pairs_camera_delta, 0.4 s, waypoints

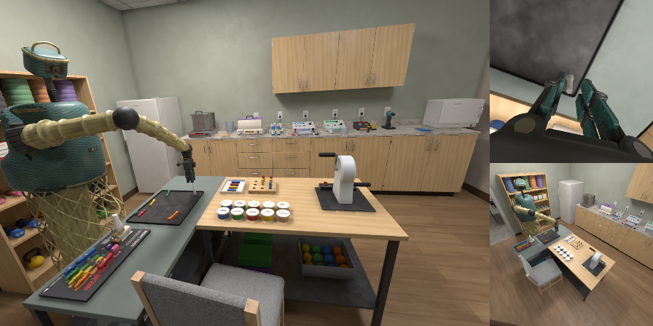R -399 119 1518, 6 94 32, 6 -33 94, 29. Base. Camera 712, -6 -94 -33

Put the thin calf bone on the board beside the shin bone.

position x=+0 y=+4 z=+1 rotation rx=+0.1 ry=+0.2 rz=-0.1 | base forward=+0 left=+0 turn_left=+0.0
